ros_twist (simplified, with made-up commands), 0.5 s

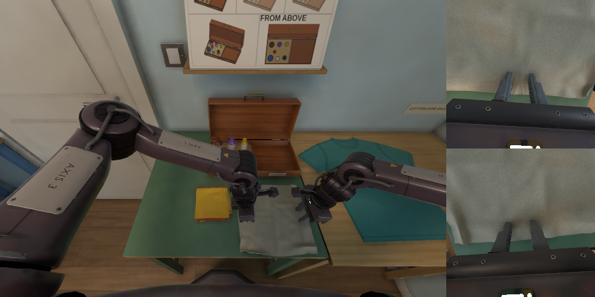R 361 -287 814, 0 13 -99, 100 -1 0, 31. L 363 -88 814, 0 -14 -99, -100 1 0, 26. Base. Head 0 48. Camera 132 -2 1432, 67 0 -74, 0 -100 0

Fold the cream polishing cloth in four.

right_twist: {linear: {x: -0.001, y: 0.006, z: 0.000}, angular: {x: 0.01, y: -0.01, z: 0.01}}
right_gripper: {position: 0.006}
left_twist: {linear: {x: 0.000, y: 0.006, z: 0.000}, angular: {x: 0.01, y: 0.01, z: 0.00}}
left_gripper: {position: 0.005}
cmd_vel: {linear: {x: 0.000, y: 0.000}, angular: {z: 0.000}}
head: {pan: 0.00, tilt: 0.00}
